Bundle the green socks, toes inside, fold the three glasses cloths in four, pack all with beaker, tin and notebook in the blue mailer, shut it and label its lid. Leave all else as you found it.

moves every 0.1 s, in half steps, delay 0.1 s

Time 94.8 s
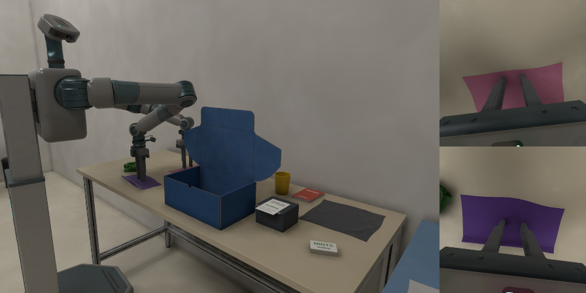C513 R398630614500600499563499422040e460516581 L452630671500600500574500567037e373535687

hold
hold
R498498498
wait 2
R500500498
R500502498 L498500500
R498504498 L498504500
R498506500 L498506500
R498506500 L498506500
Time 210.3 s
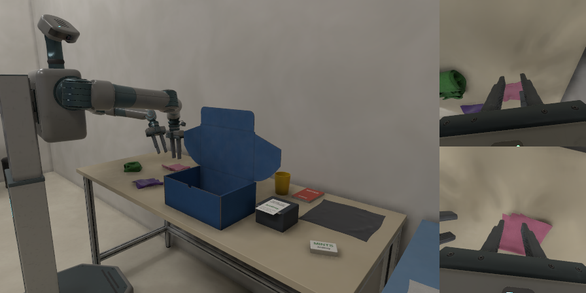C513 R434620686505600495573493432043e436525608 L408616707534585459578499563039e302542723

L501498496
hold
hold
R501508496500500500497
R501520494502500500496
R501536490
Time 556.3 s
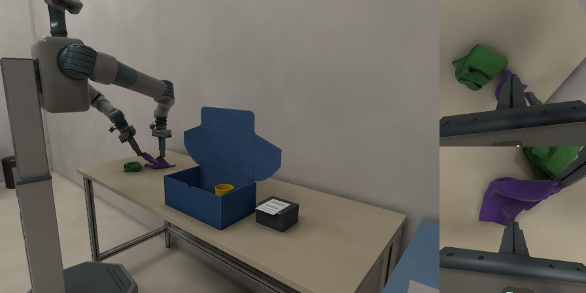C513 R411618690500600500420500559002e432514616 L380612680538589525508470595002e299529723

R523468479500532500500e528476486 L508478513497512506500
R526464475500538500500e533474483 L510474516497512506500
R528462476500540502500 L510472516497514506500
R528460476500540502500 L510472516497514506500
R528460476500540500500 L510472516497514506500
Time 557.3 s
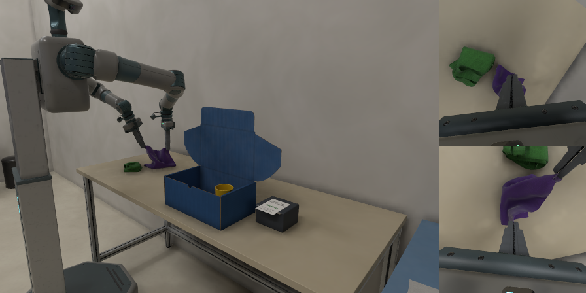C513 R423603681500600501465499594002e448501606 L384601687533594512530477592002e299513729

R523460469500542500500 L517466510497516510500
R519462468500540500500 L517466510496516512500
R521460467500540500500 L519464511496518512500
R519462466498540502500 L519462511496518512500
R519460466498540502500 L518462513496518512500
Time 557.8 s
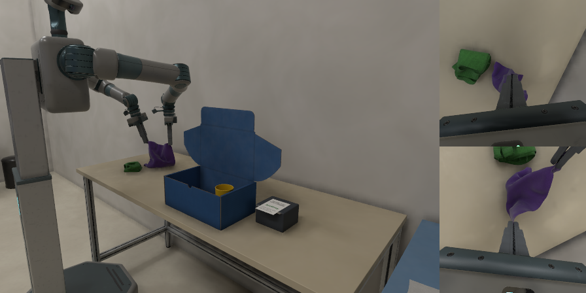C513 R427594675500600501496499600002e454494599 L388594691527596506544483588002e303504732

R517460468500540500500 L518462513496518512500
R517460468500540500500e522472473 L518460513498518512500
R515460468500540500500e520466475 L519460511498518512500
R515458468500540500500e517470478 L521458511498518512500
R512458469500540500500e518472476 L520458513498516512500e526480500
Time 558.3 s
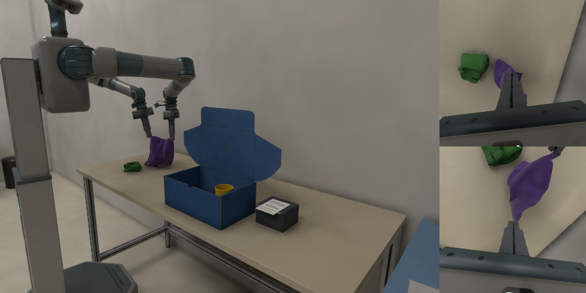C513 R431586668500600501527499596002e460486593 L392586694518598500557489581002e308496732

R512456471500540500500 L518458513498518512500e533470499
R510456473500540502500 L521456511501518510500e537468497
R512454475498540500500 L523454509503518510500e543460496
R510454475498540500500 L525454506505518511500e550466493
R508454475500540500500 L525454506504518513500
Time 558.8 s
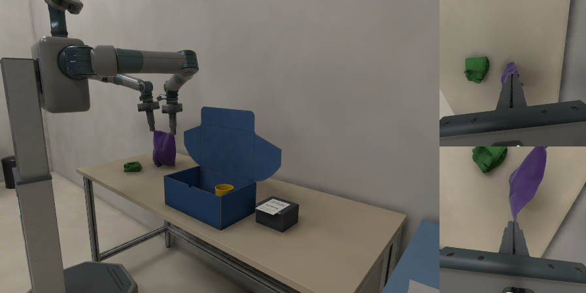C513 R434576663500600500556499583002e463479587 L397576697510599498568495573002e316488732

R506456475500538500500 L525456506504518513500
R505458479500536500500 L523456505505516511500
R505466482500528500500 L520466503503512508500
R502476486500520502500 L514476502503510507500
R501486492 L506486501
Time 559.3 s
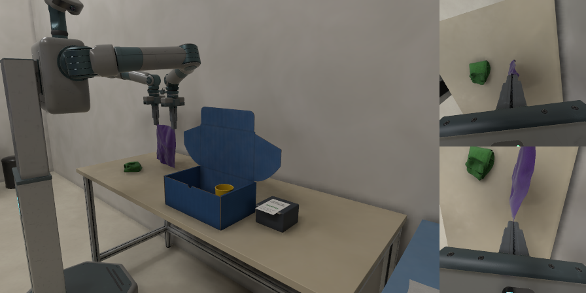C513 R436568659501600500576499565002e465474582 L403568699501600500577499564002e325483730

hold
R500498498500502500500
hold
R499498496 L501498496
hold
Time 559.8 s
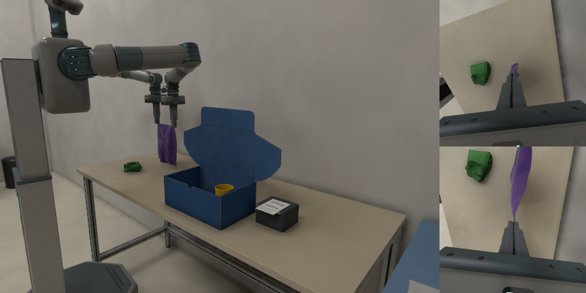C513 R436567658500600500578500563002e465474582 L403567699500600500578500562002e325483730

hold
hold
hold
hold
hold
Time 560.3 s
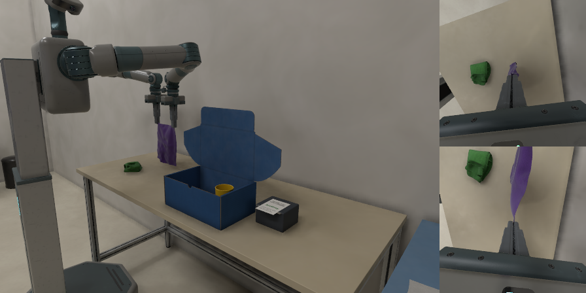C513 R436567658500600500578500563002e466474582 L403567699500600500578500562002e326483730

hold
hold
hold
hold
hold
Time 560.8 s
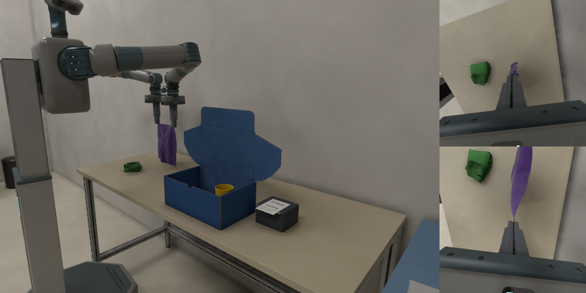C513 R436567658500600500578500563002e466474582 L403567699500600500578500562002e326483730

hold
hold
hold
hold
hold
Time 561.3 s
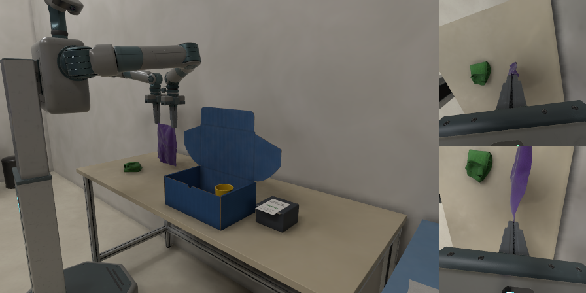C513 R436567658500600500578500563002e466474582 L403567699500600500578500562002e326483730

hold
hold
hold
R508500503 L505498505
R519502511 L514500512
R531504521e494506513 L529504524
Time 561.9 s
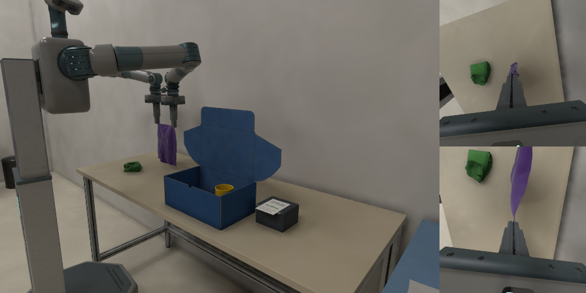C513 R437567659500600500578500563002e465475582 L404567700500600500578500562002e326483729

R543506526 L538506532
R550506531500500498500 L545506539
R552508532 L547506541500498498500
R550506531 L545506539
R546506529 L539506536
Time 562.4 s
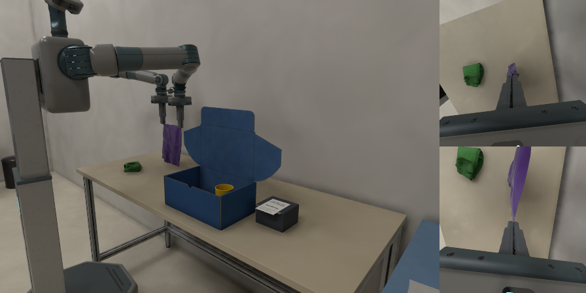C513 R447569666500600500578500563002e464477586 L413569708500600500578500563002e332485727

R535504523 L531504527
R526502516 L521500519
L513498510
R506498501
L500498498
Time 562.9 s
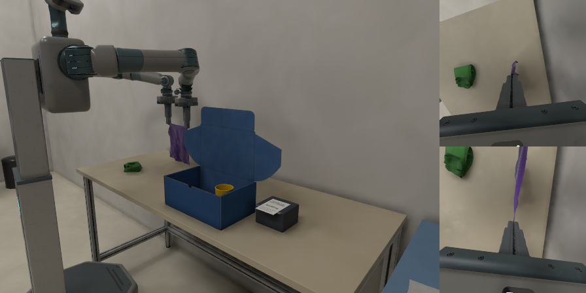C513 R453570670500600500578500563002e463479588 L419570713501600500578500563002e335486726

hold
hold
hold
hold
hold
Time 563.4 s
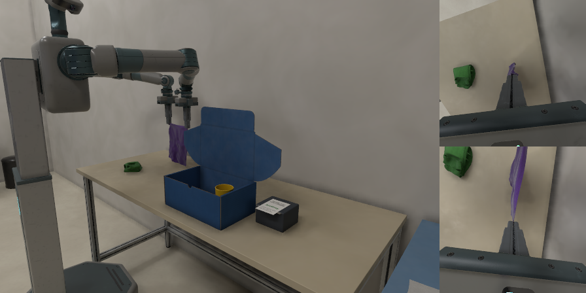C513 R453570670501600500578499563002e462479588 L419570713501600500578500563002e335486726

hold
hold
hold
hold
hold
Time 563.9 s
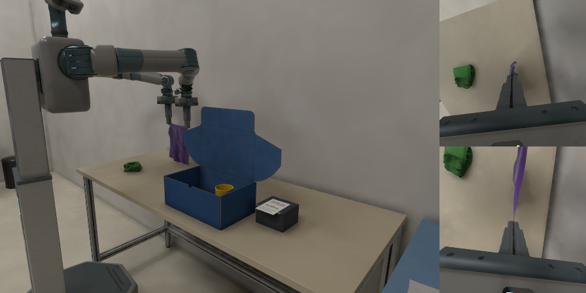C513 R453570670501600500578499563002e463479588 L419570713501600500578500563002e335486726

hold
hold
hold
hold
hold
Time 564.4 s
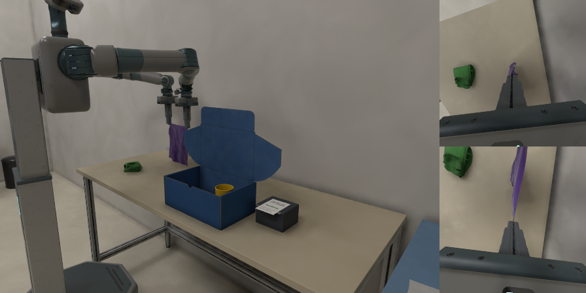C513 R453570670501600500578499563002e463479588 L419570713501600500578500563002e335486726

hold
hold
hold
hold
hold
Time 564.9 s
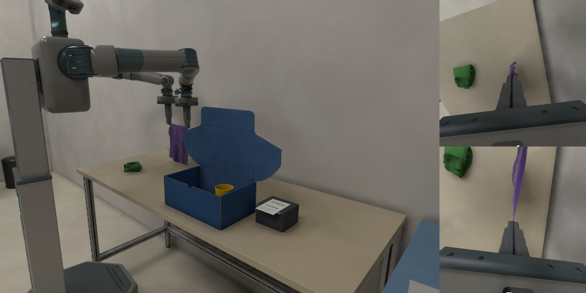C513 R453570670501600500578499563002e463479588 L419570713501600500578500563002e335486726

hold
hold
hold
R495504493 L495504493
R490514488 L487512490
R480526483e500512502 L480526483500500502500
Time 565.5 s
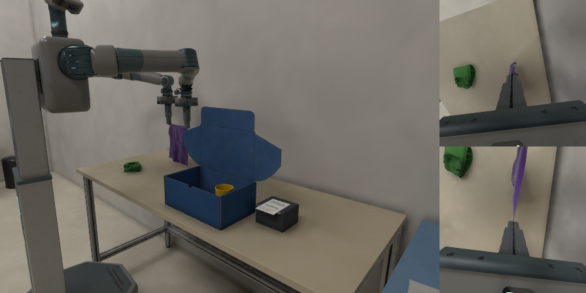C513 R453571670501600500578499563002e463480588 L418571713501600500578500563002e335486726

R475534478 L475534478
R469536475 L469540475
R468538473500500502500 L466540473e492514503
R466538471 L466538471e492512503
R464538469 L464536469e490518503
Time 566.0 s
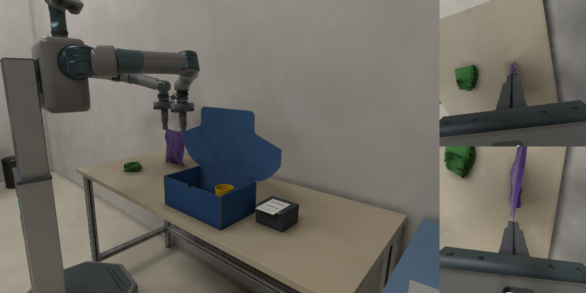C513 R446579665500600500578500563002e464483586 L412579708500600500578500563002e332489727

R464536469 L464536469
R464534469 L462534468
R462536468 L462536470
R464538469 L464536471
R464538469 L464538469
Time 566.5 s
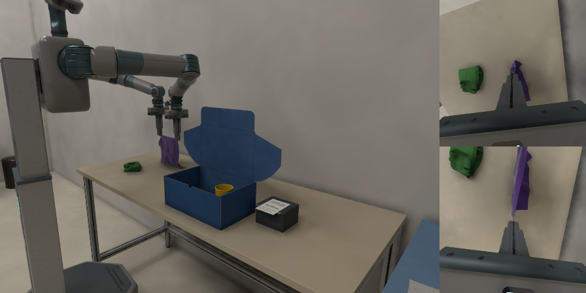C513 R438588659500600500578500563002e465487584 L404588701500600500578500563002e327494728

R466536469e500516498 L464536469
R464536469 L464536471
R464536469 L464536471
R466536471 L466534473
R469532473 L469532473e496518497
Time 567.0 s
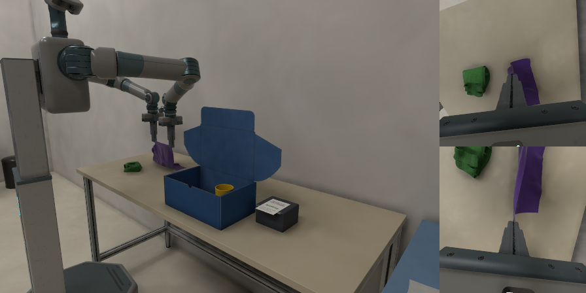C513 R431596652500600500578500563002e465491584 L396596695500600500578500563002e324500729

R477526478 L475526478e498512498
R482518483 L482518483
hold
hold
hold
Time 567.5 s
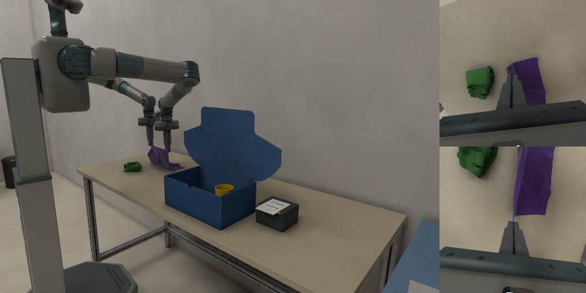C513 R427601650500600500578500563002e465494584 L393601692500600499578500563002e323501729

hold
L498498498
hold
R500500498 L500500500
R506502503 L504502503500500502500
R512506512498500502500 L509506509499500504500
R521512521497498504500 L516510516499498504500
R526516528495496505500 L521516523497496506500
R528518530495496505500 L523518524497496506500
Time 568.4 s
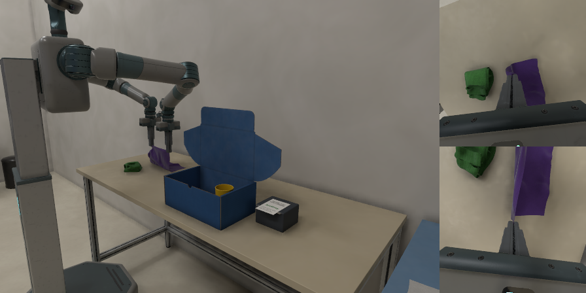C513 R430602653498600498577502563002e463496585 L395602695498600499577503564002e325502728

R528520530495496505500 L523520524495496505500
R528522528495496505500 L523522524495496505500
R528526528495496505500 L521524523495496505500
R526528528495496507500 L521528521495496507500
R525530526495496507500 L519530519495496507500
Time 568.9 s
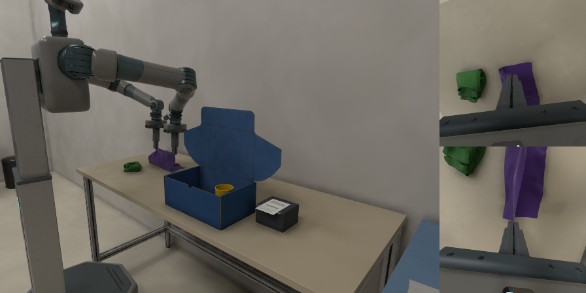C513 R436608660493600493575509566002e459503591 L400608701493600494575509566002e330506725

R525532524495494507500 L519532519495496507500
R523536524495494507500 L518534517495496507500
R519538519493496507500 L514536514493496507500
R518540517493498505500 L512538512493496507500
R514542514493498505500 L510542512493498507500
